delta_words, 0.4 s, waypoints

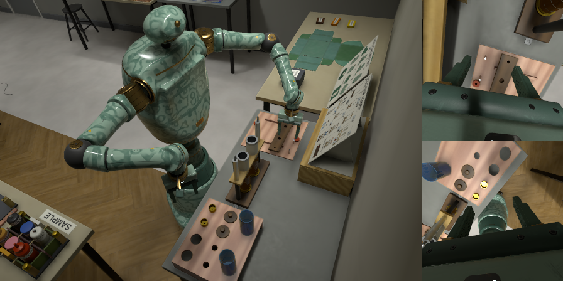R -195 878 592, -1 100 0, -92 -1 -38, 72. L 264 1072 1043, -9 98 -18, -91 0 42, 76. Base. Camera 1234, -8 72 69, 99 11 0

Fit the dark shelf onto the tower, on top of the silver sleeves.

R right 0 L right 6 down 88 away 140 tipaway 10 cw 4 tipright 5 B500500500
